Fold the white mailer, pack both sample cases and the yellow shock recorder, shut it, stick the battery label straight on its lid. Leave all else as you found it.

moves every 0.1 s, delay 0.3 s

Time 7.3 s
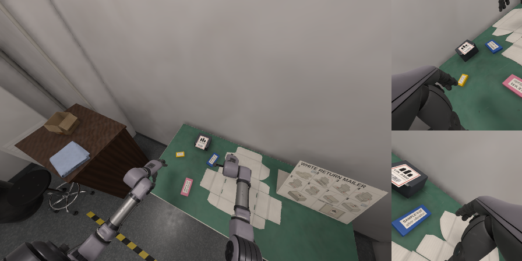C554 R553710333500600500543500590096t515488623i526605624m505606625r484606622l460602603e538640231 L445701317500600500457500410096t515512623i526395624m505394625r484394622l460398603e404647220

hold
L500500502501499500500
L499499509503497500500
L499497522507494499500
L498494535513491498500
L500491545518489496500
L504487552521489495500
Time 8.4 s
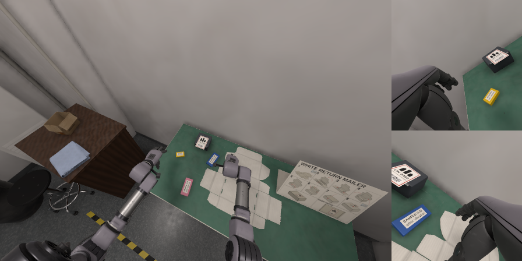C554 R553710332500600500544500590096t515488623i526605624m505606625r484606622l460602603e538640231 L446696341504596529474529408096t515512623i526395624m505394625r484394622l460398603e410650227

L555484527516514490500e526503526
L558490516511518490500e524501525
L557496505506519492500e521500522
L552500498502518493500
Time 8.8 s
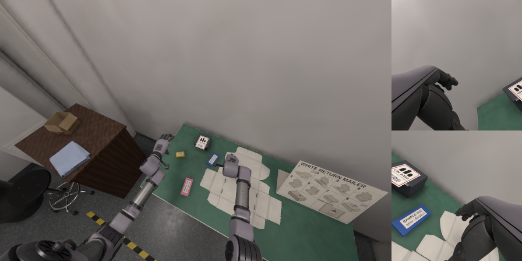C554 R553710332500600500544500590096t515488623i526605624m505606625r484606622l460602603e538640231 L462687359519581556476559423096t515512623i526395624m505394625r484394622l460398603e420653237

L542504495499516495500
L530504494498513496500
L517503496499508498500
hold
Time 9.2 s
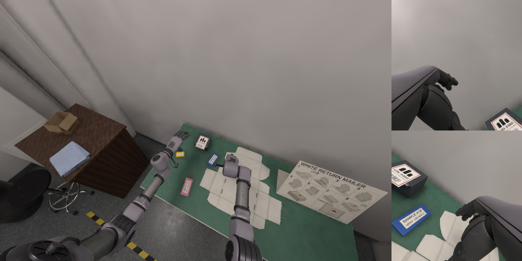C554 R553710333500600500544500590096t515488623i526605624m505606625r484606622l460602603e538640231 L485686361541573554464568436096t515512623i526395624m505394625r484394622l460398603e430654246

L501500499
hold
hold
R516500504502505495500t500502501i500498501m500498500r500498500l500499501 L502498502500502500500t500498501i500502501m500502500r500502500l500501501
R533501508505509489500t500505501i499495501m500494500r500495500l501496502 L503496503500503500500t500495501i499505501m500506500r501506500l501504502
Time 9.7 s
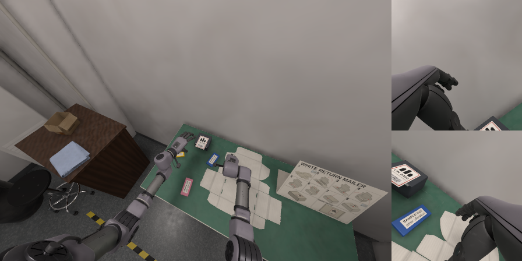C554 R553710333500600500543500590096t515488623i526605624m505606625r484606622l460602603e538640231 L492686360548573549460568439096t515512623i526395624m505394625r484394622l460398603e433653249

R541498510508510487500t500508501i499492501m500491500r501492500l501494503 L505494504500504501500t500492501i499508501m500509500r501509500l501506503
R540497509508510487500t500510501i499490500m500490500r501490500l502493503 L505495503500505501500t500490501i499510500m500510500r501510500l502507503
R539495510509509487500t500511500i499490500m500489500r501489500l501494503 L505496503500505501500t500489500i499510500m500511500r501510500l501506503
R537492511511507487500t500511500i499490500m500489500r501489500l501494502 L505496504500504501500t500489500i499510500m500511500r501510500l501506502
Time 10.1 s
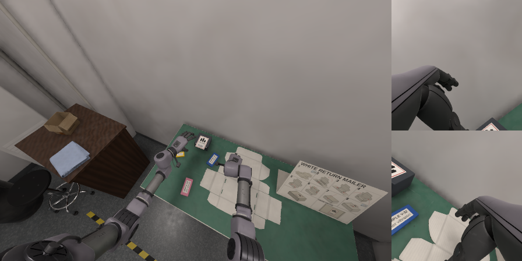C554 R562710335510599504550491586095t515491624i526601626m505603625r484603622l461599605e540639232 L493685360549573548458568440096t515509624i526399625m505398625r484398622l461401605e432653250

R535490509511505487500t500511500i499490500m500489500r501489500l501493502 L505496503500504502500t500489500i499510500m500511500r501511500l501506502
R532490508511503488500t500511500i499489500m500489500r501489500l502492502 L505497502500504502500t500489500i499511500m500511500r501511500l502508502
R528490507511502489500t500511500i499489500m500489500r501489500l502491501 L505497503500504502500t500489500i499511500m500511500r501511500l502509501
R524491504510502490500t500510500i499489500m500489500r501489500l502490500 L506497503499504502500t500490500i499511500m500511500r501511500l502510500
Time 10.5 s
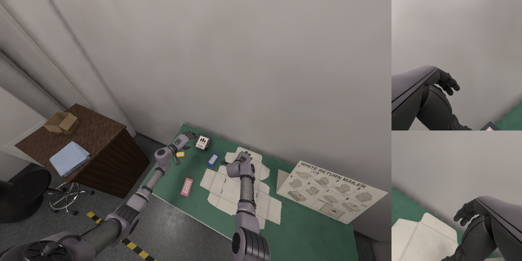C554 R579707339529594516556469577069t515505624i524589626m505589625r485589622l463591608e544636236 L495684362551574545453567443069t515495624i524411626m505411625r485411622l463409608e432652254

R520492502509501491500t500508500i500495500m500495500r500495500l502490500 L505497503499505502500t500492500i500505500m500505500r500505500l502510500
R517492501509500492500t500502500i500496500m500496500r500496500l501496500 L505498503499505502500t500498500i500504500m500504500r500504500l501504500
R514492499509499493500t500503500m500498500l501496500 L505498503499504502500t500497500m500502500r500502500l501505500
R511493498509499494500t500504499i500495499 L505498503499504502500t500496499i500505499
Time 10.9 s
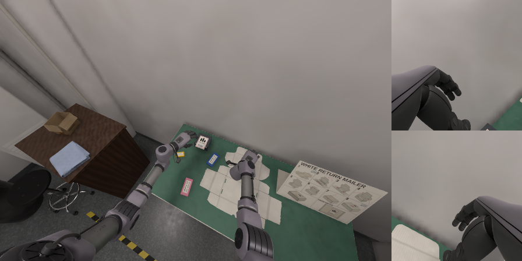C554 R591703343543585529553450569043t515517625i523575626m505575625r487576622l465579609e546634239 L498682363551576541447565445043t515483625i523425626m505425625r487424622l465420609e432651258

R509495495508498494500t499500500i500499500l500499500 L505498503499504502500t499500500i500501500l500501500
R507493496508497494500t499500500l500499500 L505498503499503502500t499500500l500501500
R505494494509497494500t500499500 L505498502499503502500t500501500
R502493494509496494500 L505499502499504502500
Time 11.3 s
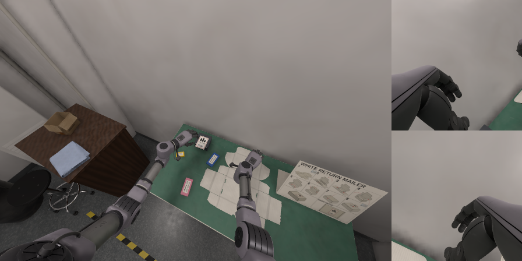C554 R597700343550576540546437562035t515522624i523571625m505573625r487573622l466574609e546633240 L500682364551578537442563448035t515478624i523429625m505427625r487427622l466426609e432649262

R500492495509494494500 L504499503499504503500
R500492494509493495500 L504500502498503503500
R499492495508491495500 L505499502498503503500
R497493495507489496500 L505499502499503503500
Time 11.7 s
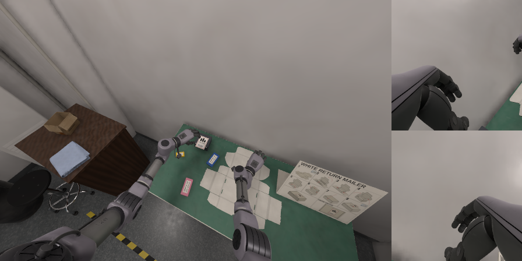C554 R599696341554566552537426556036t515521624i523572626m505573625r487573622l466574609e544634239 L502681365550580533437560450037t515479624i523428626m505427625r487427622l466427609e433648266

R496494495506487496500 L504499501499503503500
R495495495505486497500 L504499501499503503500
R495496496503485497500 L505499502499503503500
R494497497501484498500 L505500501499503504500
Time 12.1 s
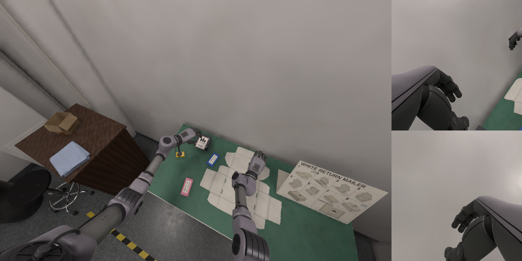C554 R598693339549557567524418552036t515521624i523572626m505573625r487573622l466574609e544637235 L504681365548583529432556452037t515479624i523428626m505427625r487427622l466427609e434646269

R495499497499484499500 L506500500499503504500
R495500496497483499500 L506500500499503504500
R495499496495484499500 L508500499500503503500
R496499497494485499500 L509499499500502503500
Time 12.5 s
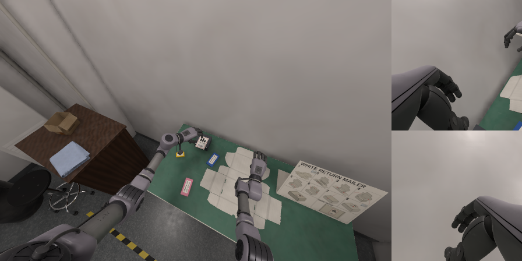C554 R595691338535553577509416553036t515521624i523572626m505573625r487573622l466574609e547640231 L506681366545586526428552454037t515479624i523428626m505427625r487427622l466427609e435645272

R497499497493485500500 L510499498501502504500
R498498498492486500500 L511499498502503503500
R497496498492487500500 L511499497502503503500
R496495499491488500500 L511499497502503503500
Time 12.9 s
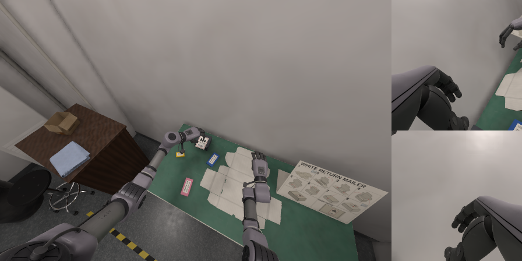C554 R592692337518559579495421561036t515521624i523572626m505573625r487573622l466574609e552642227 L509681365541588524423548457037t515479624i523428626m505427625r487427622l466427609e437644274

R495493501491489500500 L512498498502503503500
R495490502491489499500 L512499500501503503500
R492489502490490499500 L510499500500504503500
R492488502490491500500 L509499500500504502500
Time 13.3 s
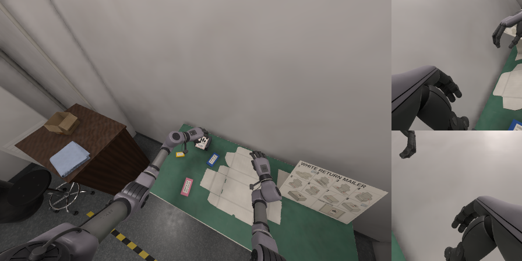C554 R590690336504569572483429569036t515521624i523572626m505573625r487573622l466574609e558642224 L513681364538589525420545462037t515479624i523428626m505427625r487427622l466427609e440643274

R489487503490492500500 L508499501500503503500
R489486503489493499500 L508500502499503503500
R490487502488495499500 L507499502499503503500
R491488501488497499500 L506499502499503503500
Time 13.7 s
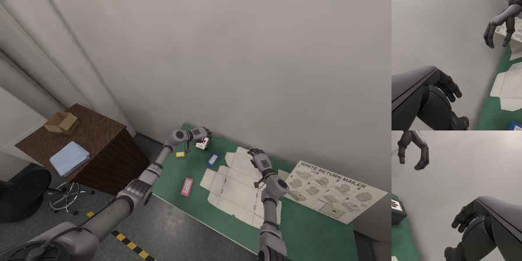C554 R586686337496579561472440575036t515521624i523572626m505573625r487573622l466574609e563641223 L518680364536590524416542466037t515479624i523428626m505427625r487427622l466427609e443642277

R493490499487499499500 L505499501499503503500
R496492498487501498500 L505498501499503503500
R499495499492501499500
R500498500497500500500
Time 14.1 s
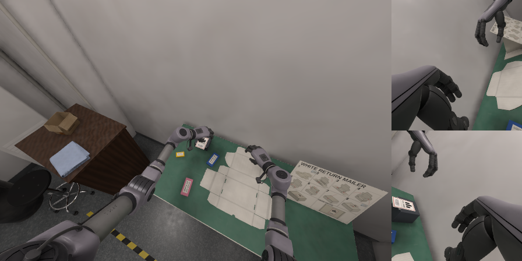C554 R582681337494588547467454582036t515521624i523572626m505573625r487573622l466574609e565640223 L520680365533592521413538470037t515479624i523428626m505427625r487427622l466427609e446640280

hold
hold
L500500501 B500499500
B501492500
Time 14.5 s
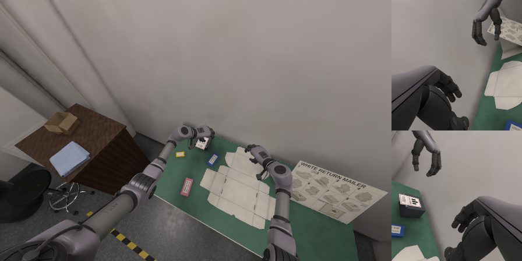C554 R582680336496593537467464587036t515521624i523572626m505573625r487573622l466574609e566639224 L521680365531593520411536471037t515479624i523428626m505427625r487427622l466427609e448638281

B503480500
B504465500
B505453500
B507444500
B508440500
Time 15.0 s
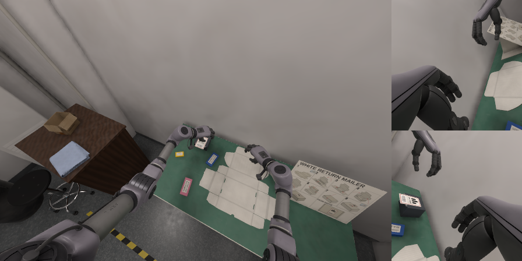C554 R581680336496593537467463587036t515521624i523572626m505573625r487573622l466574609e567639224 L521680365531593520411536471037t515479624i523428626m505427625r487427622l466427609e448638282

B507440501
B507443501
B506451500
B505463500
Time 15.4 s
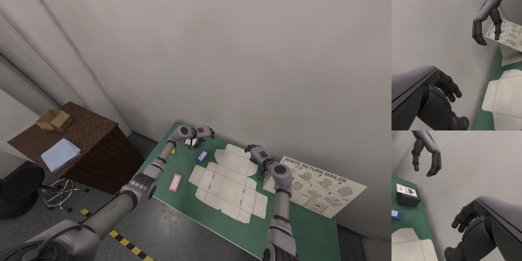C554 R582680336496593538467463587036t515521624i523572626m505573625r487573622l466574609e566639224 L521680365531593520411536471037t515479624i523428626m505427625r487427622l466427609e448638282

B503478500
B501491500
hold
hold
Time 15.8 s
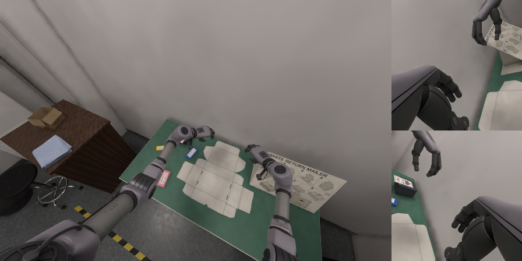C554 R582680336496593537467463587036t515521624i523572626m505573625r487573622l466574609e566639225 L522680365531593520411536471037t515479624i523428626m505427625r487427622l466427609e448638282

hold
hold
hold
R500501500 L500501500
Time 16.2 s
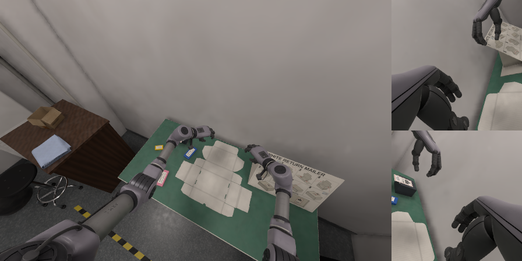C554 R581680336496593537467463587036t515521624i523572626m505573625r487573622l466574609e566639224 L521680365531593520411536471037t515479624i523428626m505427625r487427622l466427609e448638282

R500505500e500505500 L500505500e500505500
R500511500e500511500 L500511500e500511500
R500517500e500517500 L500517500e500517500
R500520500e500520500 L500520500e500520500
R500524500e500521500 L500524500e501522500
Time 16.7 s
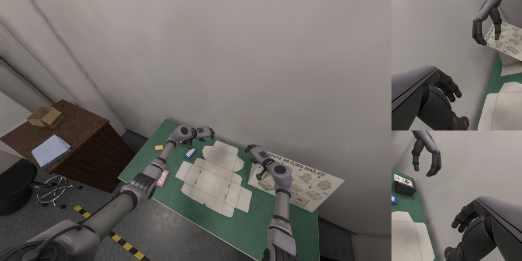C554 R582680336496593538467463587036t515521624i523572626m505573625r487573622l466574609e566639224 L521680365531593520411536471037t515479624i523428626m505427625r487427622l466427609e448638282

R500525500e500521500 L500525500e501521500
R500524500e500521500 L500524500e501521500
R500523500e500522500 L500523500e500522500
R500521500e500521500 L500521500e500521500
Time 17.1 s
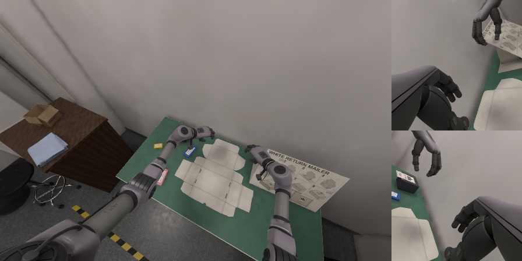C554 R582681336496593537467463587036t515521624i523572626m505573625r487573622l466574609e566639225 L521681365531593520411536471037t515479624i523428626m505427625r487427622l466427609e448638282

R500522500e500522500 L500522500e500522500
R500521500e500521500 L500521500e500522500
R500521500e500522500 L500521500e500522500
R500521500e500521500 L500521500e500522500
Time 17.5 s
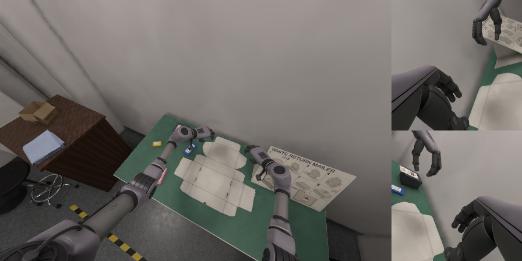C554 R582682336496593537467463587036t515521624i523572626m505573625r487573622l466574609e566639225 L521682365531593520411536471037t515479624i523428626m505427625r487427622l466427609e448638282

R500522500e500522500 L500522500e500522500
R500522500e500522500 L500522500e500522500
R500521500e500522500 L500521500e500522500
R500520500e500522500 L500520500e500522500
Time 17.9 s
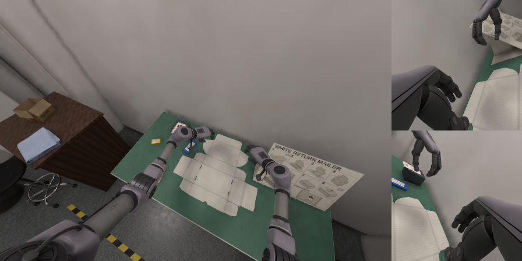C554 R582682336496593537467463587036t515521624i523572626m505573625r487573622l466574609e566639225 L521682365531593520411536471037t515479624i523428626m505427625r487427622l466427609e448638282

R500521500e500522500 L500521500e500522500
R500522500e500522500 L500522500e500522500
R500523500e500522500 L500522500e500522500
R500521500e500522500 L500521500e500522500
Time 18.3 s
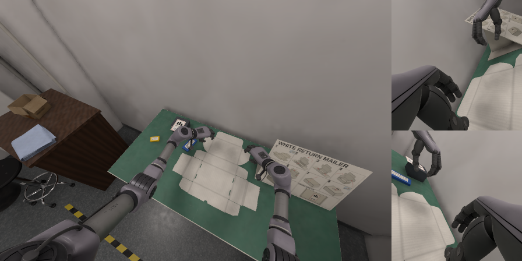C554 R582681336496593538467463587036t515521624i523572626m505573625r487573622l466574609e566639225 L521681365531593520411536471037t515479624i523428626m505427625r487427622l466427609e448638282

R500520500e500521500 L500520500e500521500
R500518500e500521499 L500519500e499521500
R500515500e501521499 L500515500e499521500
R500509500e501514499 L500509500e499514500
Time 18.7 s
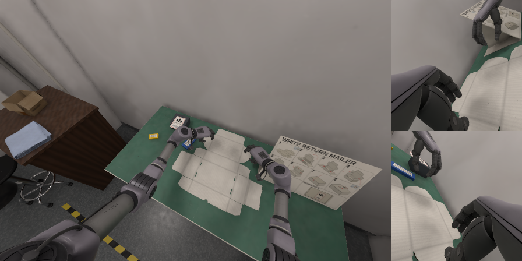C554 R582681336496593538467463587036t515521624i523572626m505573625r487573622l466574609e566639225 L521681365531593520411536471037t515479624i523428626m505427625r487427622l466427609e448638282

hold
hold
hold
hold
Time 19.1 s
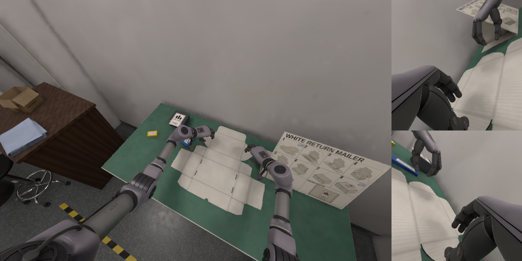C554 R582680336496593537467463587036t515521624i523572626m505573625r487573622l466574609e566639224 L521680365531593520411536471037t515479624i523428626m505427625r487427622l466427609e448638282

R498516501 L498516500
R496530502 L496530501
R495533500 L495534500
R497526500 L497526500
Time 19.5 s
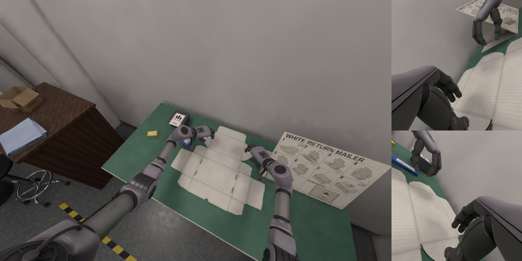C554 R582680336496593537467463587036t515521624i523572626m505573625r487573622l466574609e566639224 L521680365531593520411536471037t515479624i523428626m505427625r487427622l466427609e448638282

R499515501 L499514500
L500504500
L499503500500501501500
hold
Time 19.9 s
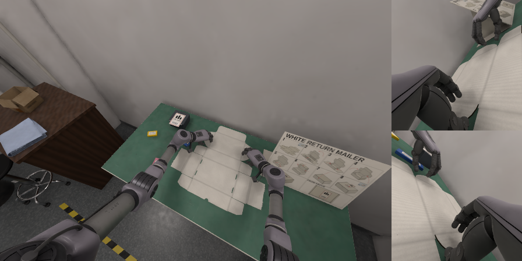C554 R580692336496593537467463587036t515521624i523572626m505573625r487573622l466574609e565638227 L520692365531593520411536471037t515479624i523428626m505427625r487427622l466427609e450637283

R500502499t500498501 L500502499500500500500t499502501
hold
hold
R493502501t499497501 L505502495t499503501
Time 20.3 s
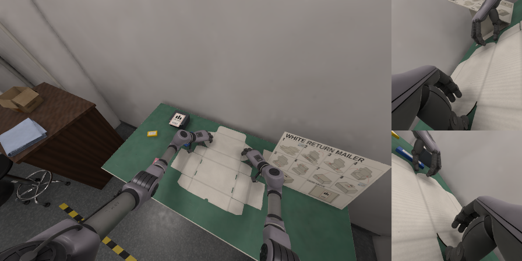C554 R580692337496593537467463587035t515522624i523572626m505573625r487573622l466574609e565637228 L520692365531593520411535472035t516477624i523428626m505427625r487427622l466427609e450636283

R487502501 L510502491
R484502496500500501500 L510503484498500500500
R486503488498500503500 L506503478496500500500t501502500
R488503476496500504500t502497500 L500503470494501500500t502503500
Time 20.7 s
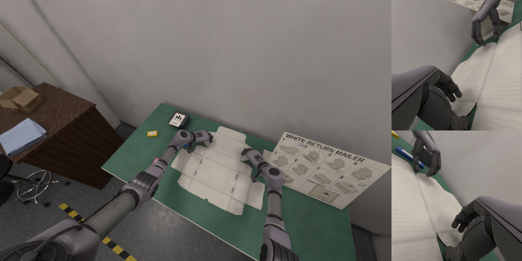C554 R580692337496593537467463587036t515522624i523572626m505573625r487573622l466574609e564638228 L521692365530593520411535471036t514478624i523428626m505427625r487427622l466427609e450637282

R491503467494500504500 L495503465493501501500
R492503466494500503500t502496500 L493503467494500501500
R494502473496500503500 L494503473t502503501
R496502479 L496502479498500500500
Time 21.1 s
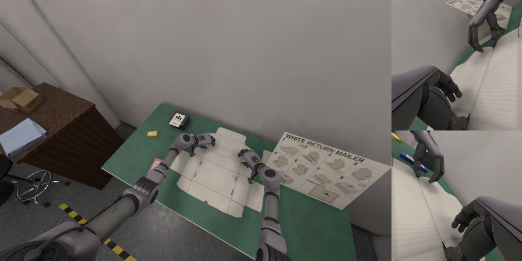C554 R574692333494593535468465588035t514522625i523572626m505573625r487573622l466574609e561642223 L523692357530594516411534470036t513478624i523428626m505427625r487427622l466427609e449641277

R497502483 L496502482
R499502485t501496501 L495502486t502504500
R501500488 L494501491
R505495491499500500500 L493495497
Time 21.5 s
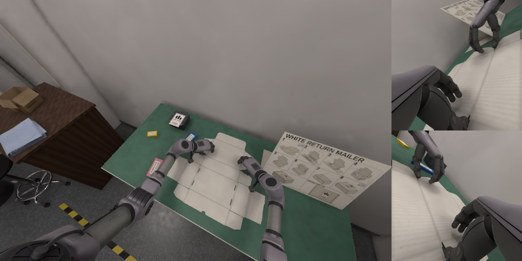C554 R572693322490595530469468590036t515522624i523572626m505573625r487573622l466574609e560647213 L521692346529595511410531469036t514478625i523428626m505427625r487427622l466427609e445646268

R509487494t500496500 L491486503
R511472497t499500500 L491473507t499500500
R511463498t499502500 L492464508t499498500
R506474499t499503500 L496474504
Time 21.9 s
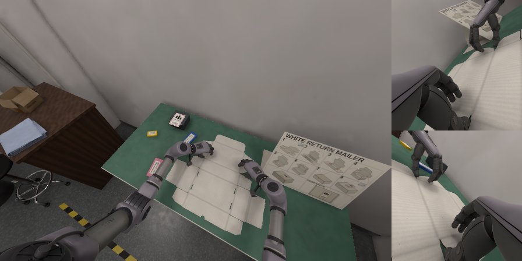C554 R572692317490595529469469590038t516519625i523572626m505573625r487573622l466574609e560648208 L519692343529595510410531469038t516480624i523428626m505427625r487427622l466427609e442648265

hold
R500500499 L499500499
hold
hold
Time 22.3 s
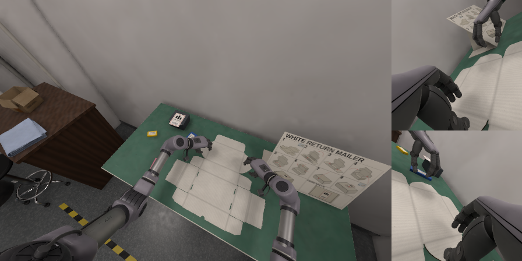C554 R576680316491595530469469590038t515520625i523572626m505573625r487573622l466574609e565647207 L516680345529595510410531469037t515480625i523428626m505427625r487427622l466427609e438647268

hold
R499500500
R499500501
hold
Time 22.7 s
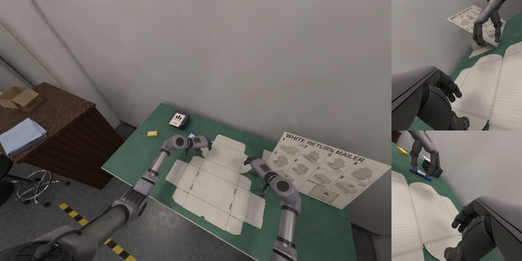C554 R576680316490595529469469590037t515520625i523572626m505573625r487573622l466574609e565647207 L516680345529595510410531469037t515479625i523428626m505427625r487427622l466427609e438647268

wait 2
Li500498500m500501500
Lt499507501i501490502m500508496r500506498l500501500
Lt499519501i502479501m500522479r501519487l503515496
Lt500525500i502476500m500528459r502531467l506533480
Lt500526498i502478498m500520459r501527453l506534461
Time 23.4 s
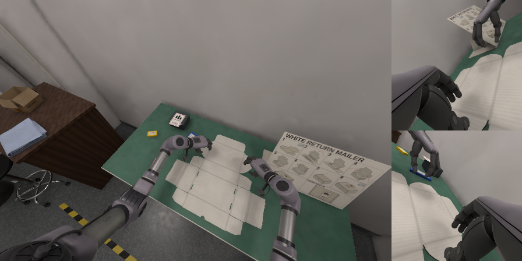C554 R576680317490595529469469590037t515520625i523572626m505573625r487573622l466574609e565647207 L516680345529595510410531469037t515479625i523427626m505427625r487427622l466427609e438647268

Lr500513460l503519460
Lm500500488r500502481l500504471
Li500498499m500499494r500501493l500500489
Lr500500496l500500495
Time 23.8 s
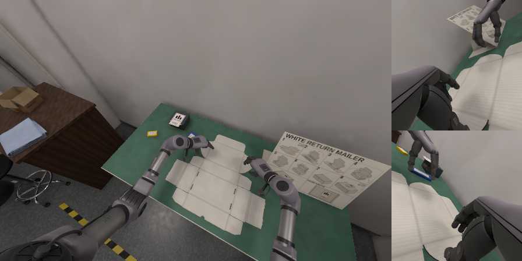C554 R576680317490595529469469590037t515520625i523572626m505573625r487573622l466574609e565647207 L516680345529595510410531469060t515504625i525401626m505456587r489458590l473459590e438647268

hold
Rt500499500i500502501m500499499 Lr500499498l500499498
Rt500492501i501511502m500489494r501493497l500498500
Rt500480501i502520502m500475476r502477485l503483495
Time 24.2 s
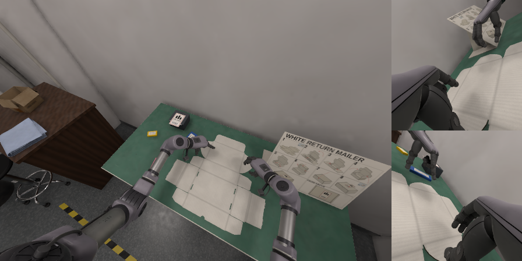C554 R576680317490595529469469590037t515520625i523572626m505573625r487573622l466574609e565647207 L516680345529595510410531469070t515512623i526399626m505456575r489461568l473463562e438647268

Rt500472499i503527499m500473463r502468464l506469480
Rt500475497i502522497m500484462r501476455l506467459
Rm500496476r500489464l503481458
Rm500499489r500500482l500496474
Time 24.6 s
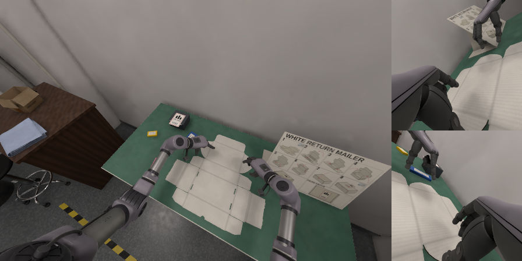C554 R576680317490595529469469590048t515508626i524588628m505554610r488557613l468563607e565647207 L516680345529595510410531469069t515512623i525399626m505456574r489460566l473462560e438647268

Rm500499494r500499493l500501489
Rm500499495r500500495l500500496
Rl500500497
hold
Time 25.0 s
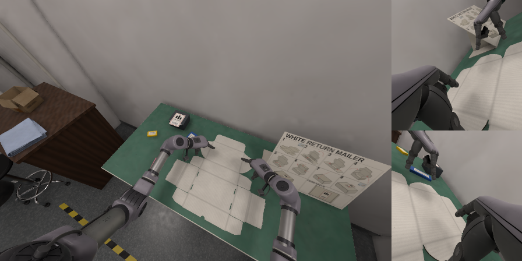C554 R576680317490595529469469590070t515488623i526603625m505544578r489540570l473538563e565647207 L516680345529595510410531469069t515512623i525399626m505456574r489460566l473462560e438647268

hold
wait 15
R494500478498493499500t501503501i500497501 L488500481500506502500t500493501i500501500
R487500456496487498500t500506501i499494500 L476500462500513505500t501490502i500504500
R483502444496484497500t500509501i499491500 L469501451500516506500t500488501i499506500
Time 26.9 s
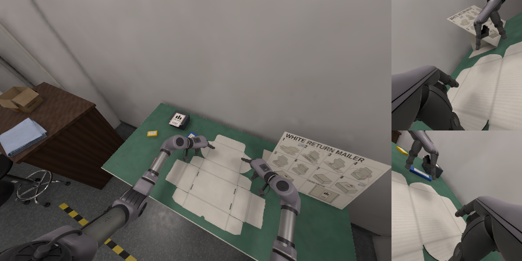C554 R576680317490595529469469590071t515488623i526603625m505543574r489540566l473538559e565647207 L516680345529595510410531469069t515512623i525399626m505456574r489460566l473462560e438647268

R484501445496484497500t500510501i499490500 L470501453500516505500t500489498i499505499
R486499448496484497500t500510499i499490496 L471500456500516505500t500489494
R485500448495484497500t500511495i499490492 L471500455499516505500t500490490i499504497
R484501445495483497500t500511489i499490487 L470500452499517506500t500490487i499507493
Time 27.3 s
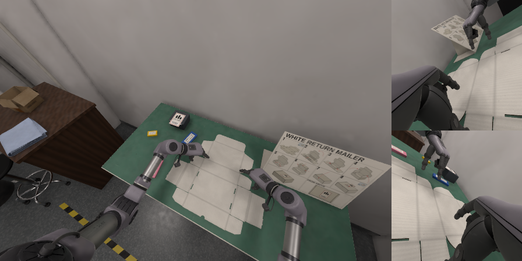C554 R571680299489597523452474584059t515495624i525595626m505543574r489540566l473538559e565650197 L506680330525597506404525485055t515501625i525406627m505456574r489460566l473462560e430649262

R484500446495484497500t500511486i499493489 L470500453499516506500t500496493i499509489
R485500447495484497500t500505492 L471500454499516505500t500496493i499509486
R485500447495484497500t500504494i500497496 L471500455499516505500t500498500i500502500
R484500446496484497500t500502500i500498499 L470501453499516506500t501490496i500508501m500500498r500499498l500500498
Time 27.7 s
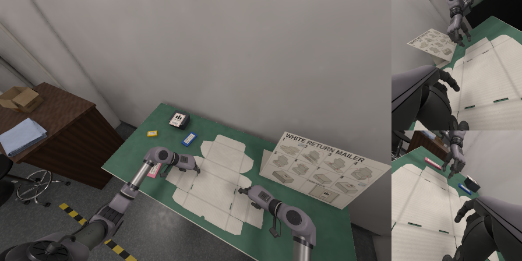C554 R565680276490598515433482572037t515510617i524581615m505543574r489540566l473538559e567650181 L493680310518598501402518508036t515487613i524415622m505456574r489460566l473462560e418650253

R485500449496485497500t500507499i499493498m500500498r500500498l500500498 L472501456499515505500t500499498i500502496m500501500r500499500l500501500
R491500468497490499500t500500499i500501500m500500501r500501500l500499500 L483500472499510503500t500498500i500504497l500500499
Rt500504497i500496498m500500499r500500499l500500499 Lt500492498i499509493m500500498r500500498l500500498
Rt500498498i500503500m500500501r500500501l500500501 L500499501t500502500i500499498m500500501r500501500l500500501
